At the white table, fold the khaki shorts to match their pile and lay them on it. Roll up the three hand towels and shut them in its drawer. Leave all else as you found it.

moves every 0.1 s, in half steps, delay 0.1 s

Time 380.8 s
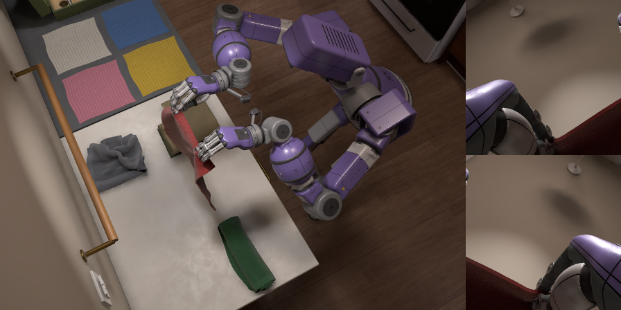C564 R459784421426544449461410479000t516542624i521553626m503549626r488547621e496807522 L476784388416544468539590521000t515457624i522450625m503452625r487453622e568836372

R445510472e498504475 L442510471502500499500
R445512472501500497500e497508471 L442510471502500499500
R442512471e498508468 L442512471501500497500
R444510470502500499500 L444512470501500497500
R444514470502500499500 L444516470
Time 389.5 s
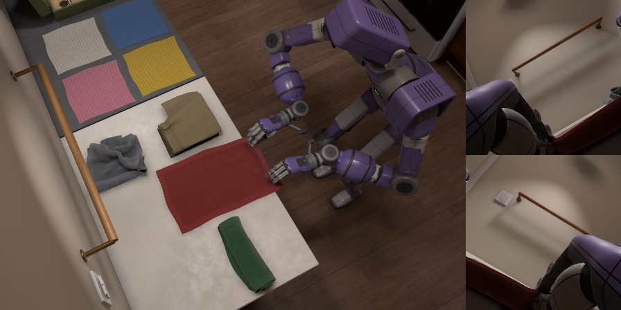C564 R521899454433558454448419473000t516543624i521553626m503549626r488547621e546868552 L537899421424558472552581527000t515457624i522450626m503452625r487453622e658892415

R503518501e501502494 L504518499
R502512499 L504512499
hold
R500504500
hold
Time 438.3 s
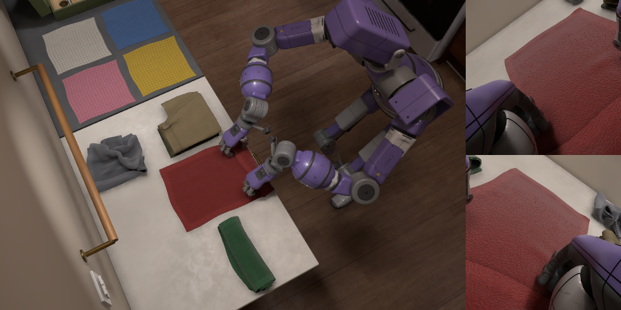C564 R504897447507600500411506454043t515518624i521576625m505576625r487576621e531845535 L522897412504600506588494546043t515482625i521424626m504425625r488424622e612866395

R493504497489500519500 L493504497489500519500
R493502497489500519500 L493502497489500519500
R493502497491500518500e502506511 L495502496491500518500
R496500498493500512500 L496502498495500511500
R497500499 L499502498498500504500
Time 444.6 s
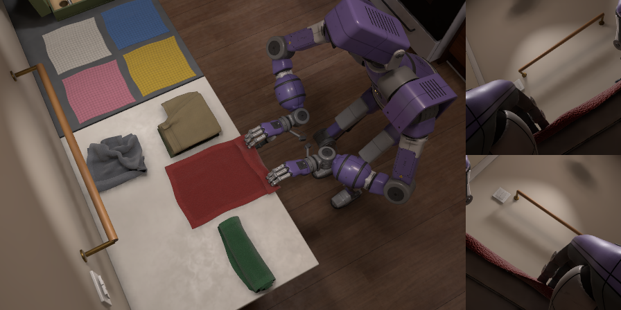C564 R520906456426552457454415476040t515519625i521574626m504574625r487574622e549872548 L539906421423552464546585524039t515481625i521427626m504426625r488425622e650887404

R496498498495500511500t500505500i500494500m500495500r500495500 L496498498495500511500t500495500i500508499m500505500r500505500
R496496498495500511500t500504500i500494500m500495500r500495500 L496498498495500511500t500495500i500508499m500505500r500505500
R496496498495500511500t500504500i500494500m500495500r500495500 L496498498493500512500t500495500i500508499m500505500r500505500
R496496498494500509500t500505500i500493500m500495500r500495500 L494496499495500511500t500495500m500505500r500506500
Rt500505500i500493500m500495500r500495500 L497496499t500495500i499506500m500505500r500506500
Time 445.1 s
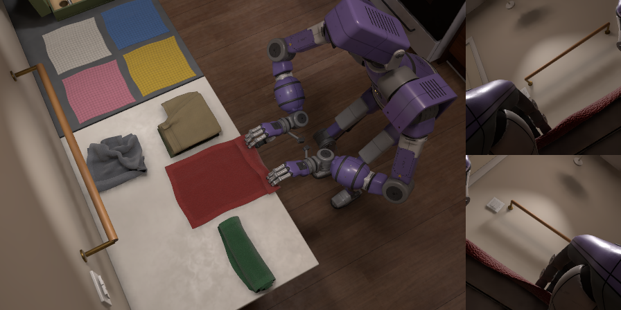C564 R519905455421542455463409480023t515527625i521565626m504566625r487566622e549874547 L538905420418542461537591519023t515473625i522436626m504434625r488434622e648887405

R500496500t500505500i500493499m500495500r500495500 L500496500t500495500i499506500m500505500r500506500
R500496500502500499500t500505500i500492499m500495500r500495500 L500496500t500495500i500506500m500505500r500506500
R500496500t500505500i500492499m500495500r500495500 L500496500501500497500t500495500i500508500m500506500r500506499
R500496500501500497500t500505500m500495500r500495500 L500496500t500495500i500508499m500506500r500506499
R500496500501500497500t500505500i499492500m500494500r500494500 L500496500501500497500t500495500i500509499m500506500r500506499
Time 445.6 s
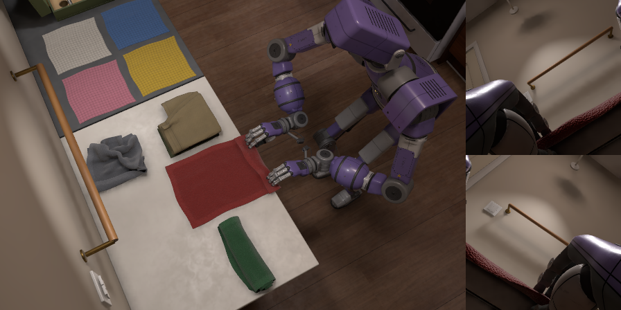C564 R519904455421542455463409481010t515534625i522558626m504560626r487559622e549873547 L538904420418542461537591519010t515466625i521442627m504440626r487441622e648887405

R500496500t500506499i499492499m500494499r500494500 L500498500502500496500t500494500i500510498m500507499r500505500
R500496500502500496500t500506499i500491498m500494499r500494500 L500498500t500493500m500507499r500505500
R500496500504500492500t500507499i500495498m500493499r500494500 L500498500503500493500t500497499i499505499m500508499r500506500
R500496500505500489500t500502499r500494499e492486506 L500498500505500489500m501508499r500506500
R501496502507500488500m500493499 L500496500508500487500t500488497i499508498m501504498r500506499
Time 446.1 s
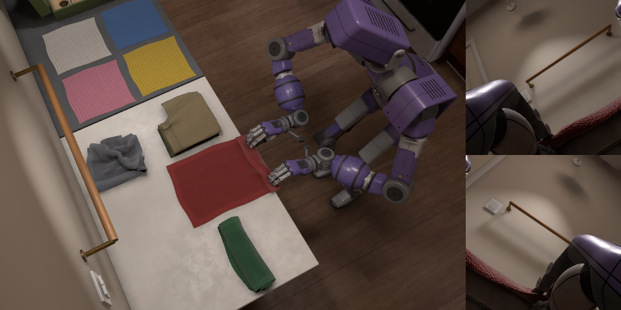C564 R520902455423546456459411479003t515536625i522555627m503555627r487551622e548872548 L538902420420546462541589521005t515467626i521447626m503446627r487448623e649887404

R501498502507500488500t500509498i499492498m501496498 L502498499508500487500t502475492i499513495m501506496
R500500500504500492500t502521493i498487495m501494496 L501500502t503466487i498518493m501509495
Rt503531487i498482492m501492494 Lt503464484i498520491m501510494
Rt503532485i498481491m501490494
Rt504531486 Lm500510495
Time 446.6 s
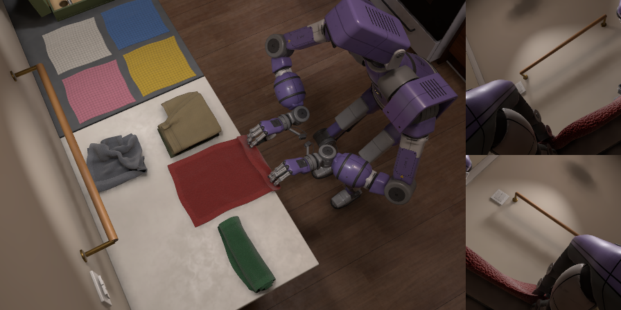C564 R520902455426553458453415475001t515538625i520553626m503553626r487547621e547870549 L538902420423553464547585524001t515464626i522449626m504447626r487452622e650886403

Li498520491
hold
hold
hold
R497498499502500496500 L499500498503500493500
R496494498505500489500 L498498497505500489500
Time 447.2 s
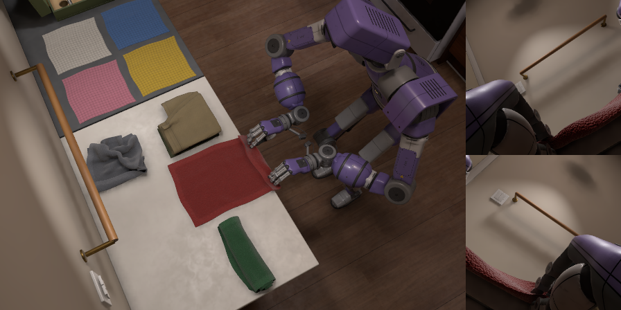C564 R520902455427554458452416475000t516538625i523553626m504553626r487547621e547870550 L538902420424554464548584525001t515464626i521448626m503448626r487452622e650886403

R496492498509500484500 L495494496509500484500
R493490497511500481500 L492490496511500481500e487490485
R492486496512500478500 L492488496512500478500e483488482
R492486496512500475500 L493488497513500477500e482488483
R492488496512500475500 L493488497514500474500
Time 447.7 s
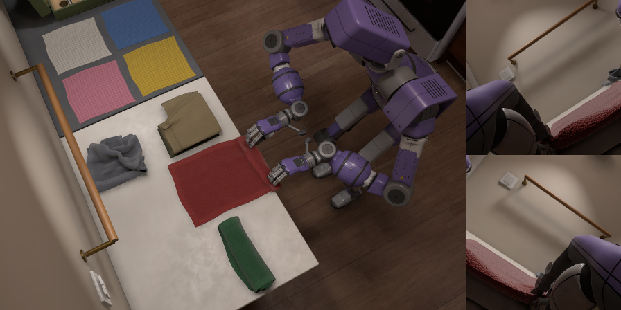C564 R519900455439570464438429468000t516538625i523553626m504553625r487547621e544865551 L537900420435570470562571533000t515464626i521448626m503449625r487453621e647883400

R493490497513500477500 L492488496512500475500
R492488496513500477500e479472495 L492490496513500477500
R492490496513500477500 L492492496513500477500
R492490496512500475500 L492490496512500475500
R492492496512500475500 L492492496514500474500
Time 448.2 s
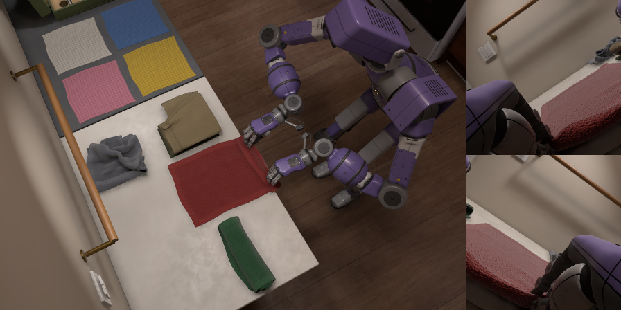C564 R517898454458587474423451460000t516538625i523553626m504553625r487547621e539859550 L536898419455587480577549540000t515464626i521449626m503450625r487453621e640880396

R492494496512500475500 L492494496514500474500t504465484
R492496496514500474500 L492496496512500475500
R492496496515500476500 L492496496513500477500e464480490
R492494496513500477500 L492496496513500477500
R492494496512500475500e484472484 L492494496512500475500
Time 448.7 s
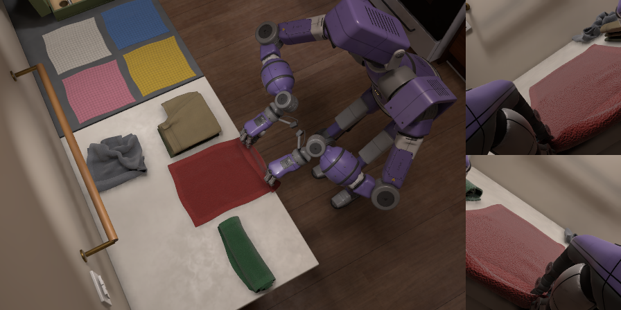C564 R516897453477596484415472455000t517538625i523553626m504552625r487547621e536853547 L534897418474596490585528545000t515464626i521449626m503450625r487453621e631876394

R492496496512500475500 L491496497514500474500
R492498496513500477500 L491498497514500474500
R491498497513500477500 L491496494513500477500
R491498497512500475500 L491496494513500477500
R491498494512500475500 L492498496512500475500
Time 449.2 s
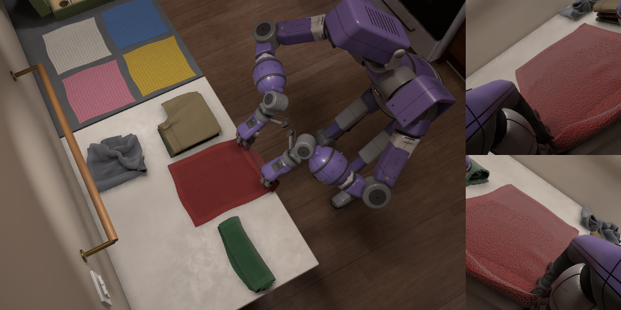C564 R515896453500600496411498454000t517538625i523553626m504552625r487547621e532848542 L533896417497600503589502546000t515464626i521449626m503450625r487453621e621872394

R489498495512500475500 L491500497512500475500
R489500495513500477500 L489500495513500477500
R489500495515500476500 L489500495513500477500
R491500494514500474500 L491500494512500475500
R489500495514500474500e494484466 L490502492513500472500
